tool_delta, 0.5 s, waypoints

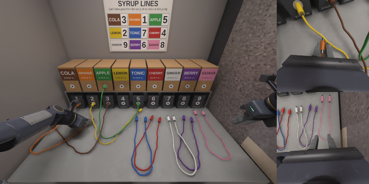R 387 296 279, 0 91 42, 100 0 0, 30. L -305 492 463, 30 77 57, 88 0 -47, 17. Base. Head 0 31. Camera 514, 0 52 86, 100 0 0

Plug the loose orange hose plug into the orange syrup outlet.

R500500500 L496496445518500478483 E500501
